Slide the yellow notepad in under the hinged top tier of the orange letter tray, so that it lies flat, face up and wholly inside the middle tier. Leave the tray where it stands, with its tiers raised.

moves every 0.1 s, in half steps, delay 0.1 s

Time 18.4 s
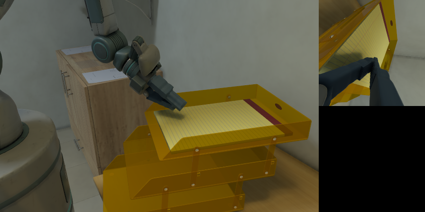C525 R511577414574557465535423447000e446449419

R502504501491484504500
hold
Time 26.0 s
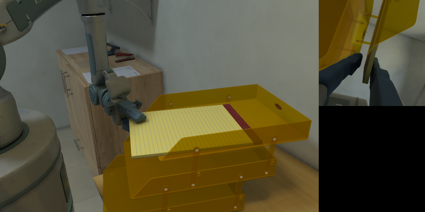C525 R483584411556499417499400500026e443491457

hold
hold
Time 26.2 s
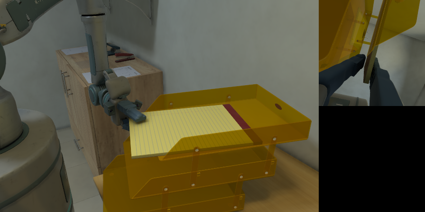C525 R483585411555499417499400500009e443491457

hold
R498494499
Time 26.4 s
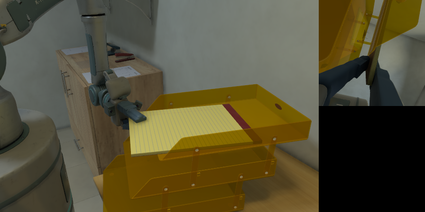C525 R483585411556500417500400500007e443491457

R495484497498498499500
R490470497499494502500
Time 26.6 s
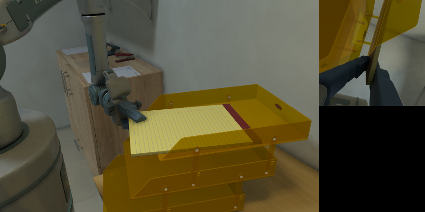C525 R483585411555500417500400500007e443491457

R477448496498492508500
R463428493495494513500
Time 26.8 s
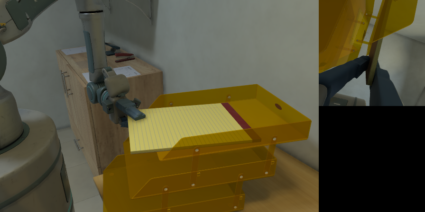C525 R482582411557501418502400500007e441488457

R450414490493498521500
R442410488492500530500
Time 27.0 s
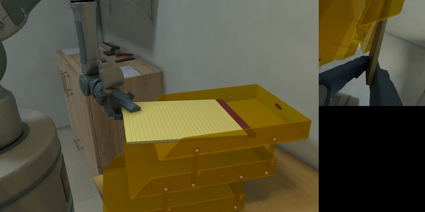C525 R478575411560504420509400501007e436479454

R441410487491500532500
R442412485491502532500
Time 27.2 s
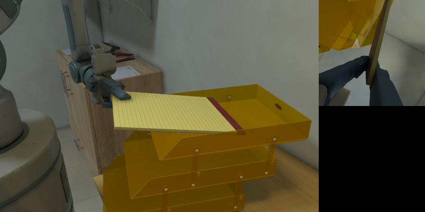C525 R472566410559510420522402503007e429466448

R445414487489502531500
R445418487491502532500
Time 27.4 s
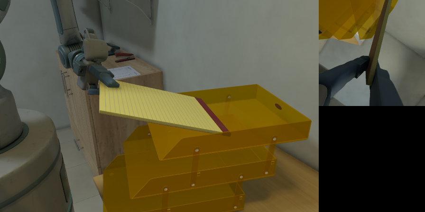C525 R466557408557516420535406506007e423455439

R442422485491500532500
R437426485491500532500
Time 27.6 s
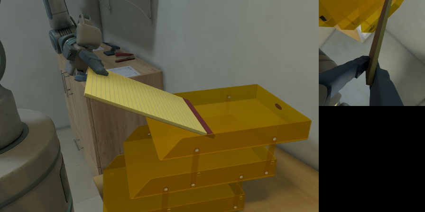C525 R458547407554523419550414509007e415442424

R431438484490500529500
R426450484491502525500
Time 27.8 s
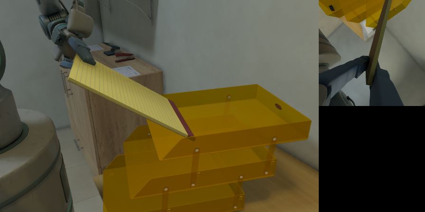C525 R453541406552527419559420511007e412439419

R441466487492502518500
R461480492494502510500
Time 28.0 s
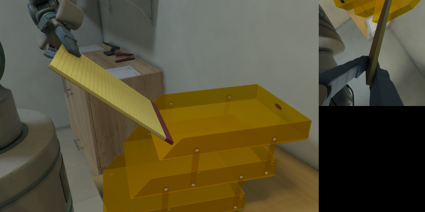C525 R444535404548531418569428513007e407434409

R482490495
R495494497498500499500
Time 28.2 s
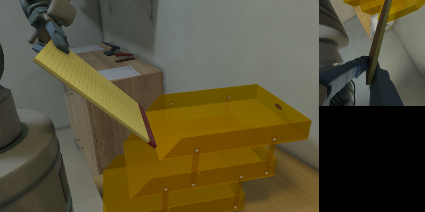C525 R441534403547531417571431514007e407433408

hold
hold
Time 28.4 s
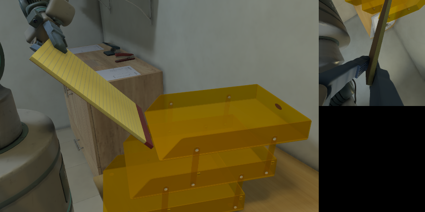C525 R440534403547531417571432514007e406433408

R498510496
R498526499
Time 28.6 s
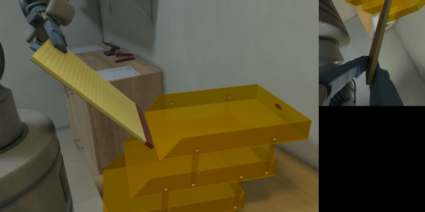C525 R440534403547532417572432514007e406433408

R504552500500500496500
R513572501499502493500
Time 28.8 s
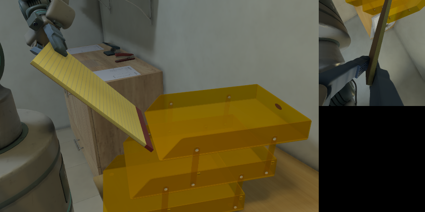C525 R440538403547531417571431515007e407436415

R527586501501502487500
R536592505504500481500
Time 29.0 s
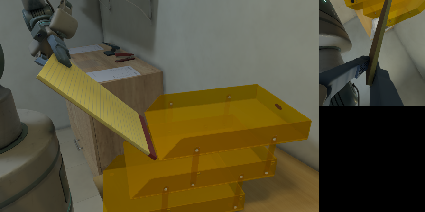C525 R442545404547530417570430514007e408439420

R533590503506498473500
R523584499508500465500
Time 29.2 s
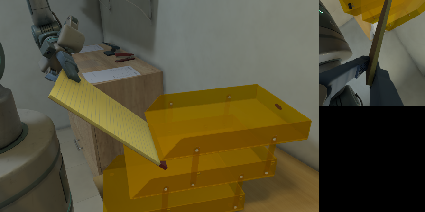C525 R446555405549528417565426513007e411447432

R516580500507500463500
R516578500507500463500
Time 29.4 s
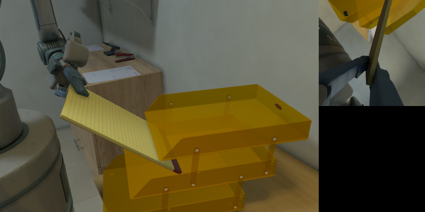C525 R449565405552524418556418512007e413456443

R518580501507498463500
R521580500507500463500
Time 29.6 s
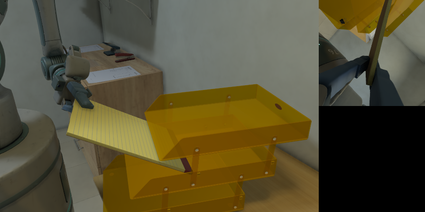C525 R451576405556517419541409509007e415474456

R522582501507500463500
R524582502509500464500
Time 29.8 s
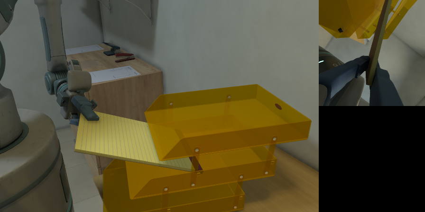C525 R453583406557513419532405507007e416480460

R527580501508498465500
R529574502506498469500
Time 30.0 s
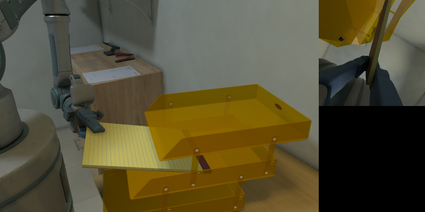C525 R456592406559507419519402505007e418493465

R527558501505500475500
R524542502504500484500
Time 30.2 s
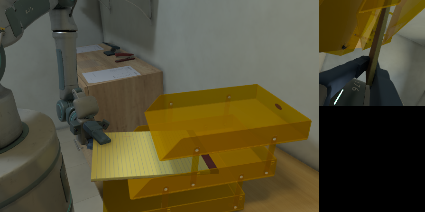C525 R459600407560502420508400503007e422505469

R518528501503500490500
R513520501502500492516
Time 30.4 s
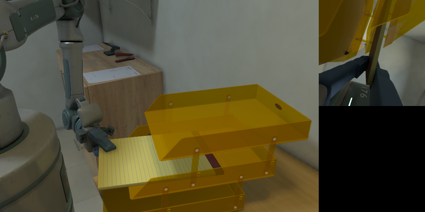C525 R462606407559500420502400501007e425512469

R507510499
hold
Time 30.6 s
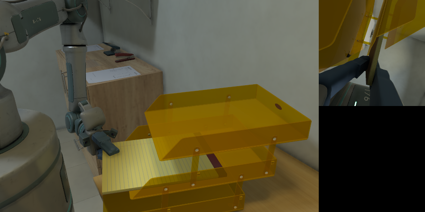C525 R463609408559500419499400500014e427516469

hold
hold
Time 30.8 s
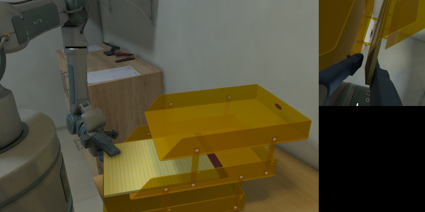C525 R464609408559499420499400500023e427516469

hold
R489496496
R472492493
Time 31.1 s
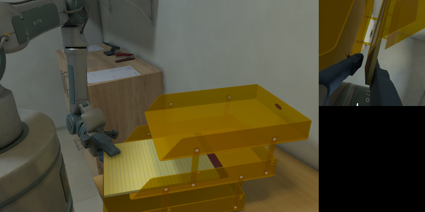C525 R464609408559499420499400500023e427516469

R448492487502498501500
R433494480505498503500
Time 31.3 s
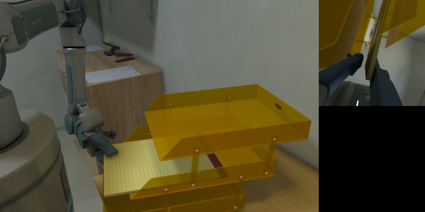C525 R460608407560499420499400500023e420515470

R446500465517498514500
R473504450532498525500
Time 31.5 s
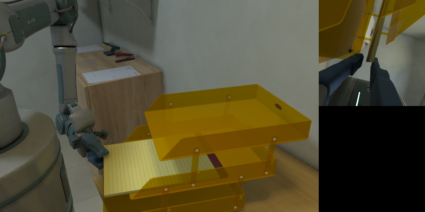C525 R454608405561501420499400499023e416514471

R491504442538498531500
R497504448538500531500
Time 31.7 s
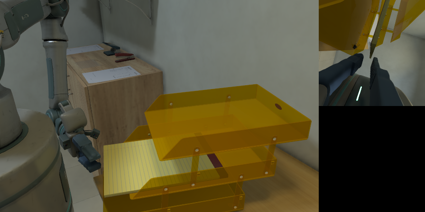C525 R451608401561514422508401488023e412507470

R508502465527500522500
R523500483515498513500
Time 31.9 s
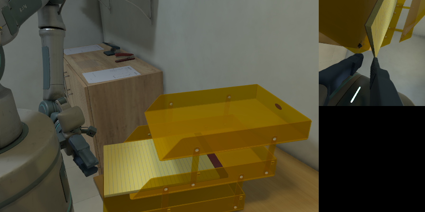C525 R450609395559531426519405475023e414498468

R542500499508492507500
R554500505503486502500
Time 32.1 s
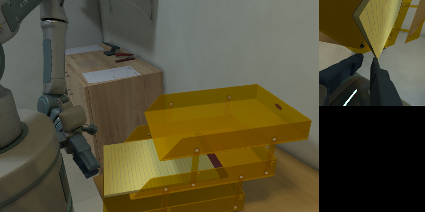C525 R453609393558539428524408470023e419494466

R561500509500478500500
R564500509500474500500
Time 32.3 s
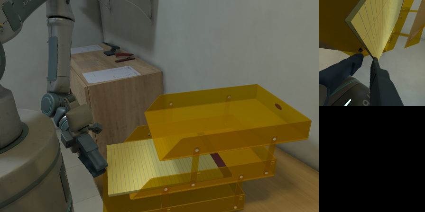C525 R459609394561541432527409469023e425493464

R561500509500476500500
R557500509500478500500
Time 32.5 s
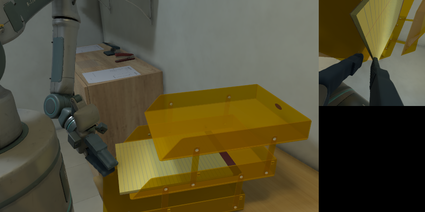C525 R465609395567540437529409472023e430494463

R544500507
R530500503
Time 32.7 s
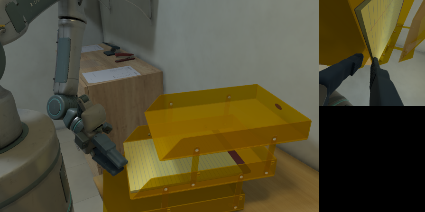C525 R472609396571540442531408475023e435494462

R515500502
hold
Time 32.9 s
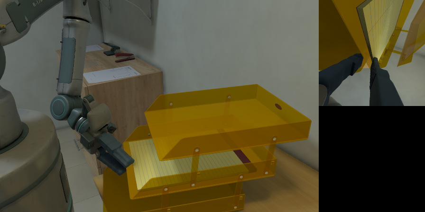C525 R475609397572540444532408475023e438494460

R500500500
R500500500500498500500
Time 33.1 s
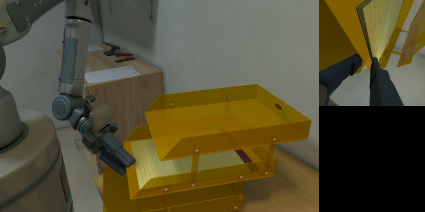C525 R476609397572540444532408475023e439494460

hold
hold
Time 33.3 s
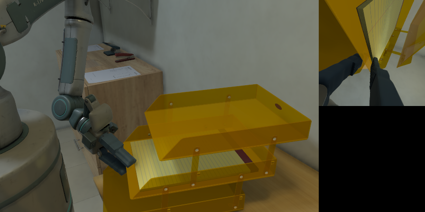C525 R476609397573540444532408476023e439494460

R489500499
R477498496500500500503
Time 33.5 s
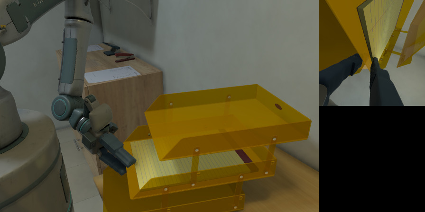C525 R476609397573540444532408476023e439494460

R453494494
R437486497502502501521
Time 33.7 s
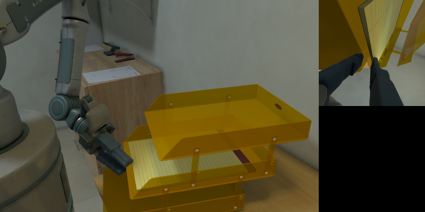C525 R473609396573540444532408475023e436494461

R442476522505506503500
R456468549506512506525
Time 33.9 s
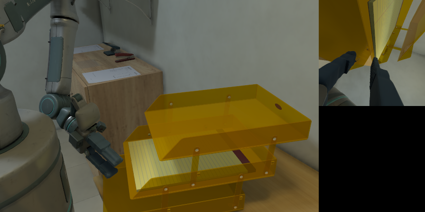C525 R465607397572541444532409475044e428494464

R468462569507516508500
R472460578508516509526
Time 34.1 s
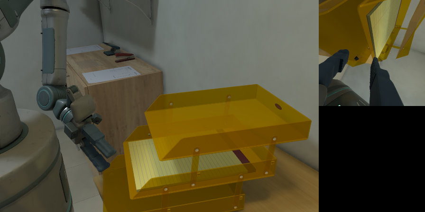C525 R461604403569544442533410471066e421486462

R474460575508516509500
R478466563507514508509
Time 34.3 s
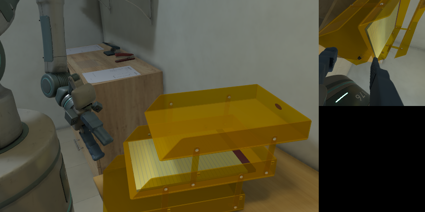C525 R458600412564548440534413466084e418476457

R484476544504510505500
R490484526503506502500
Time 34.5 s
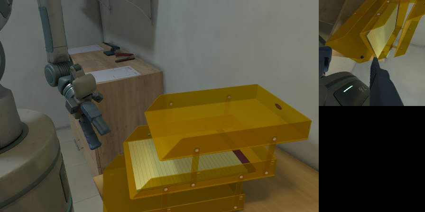C525 R456596419558552438535415462090e416468453

R496492511
R499496502
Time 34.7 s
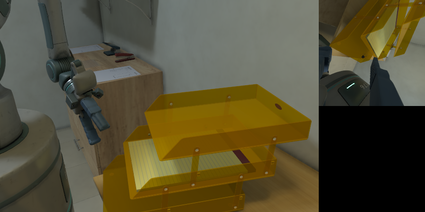C525 R455595421558553438535415461090e416467452

hold
hold
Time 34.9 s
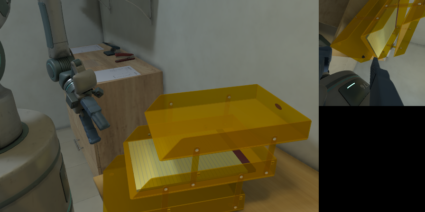C525 R455595421558553437535415461090e416467452

hold
hold
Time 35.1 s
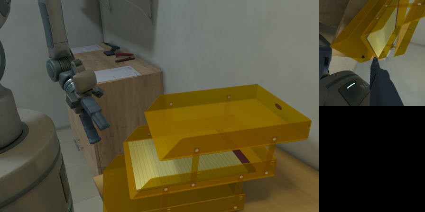C525 R455595421558553438535415461090e416467452

hold
hold
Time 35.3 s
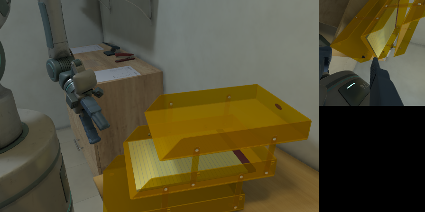C525 R455595421558553438535415461090e416467452

hold
hold
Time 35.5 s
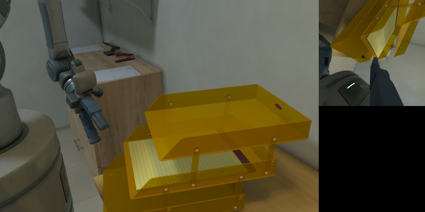C525 R455595421558553438535415461090e416467452

done
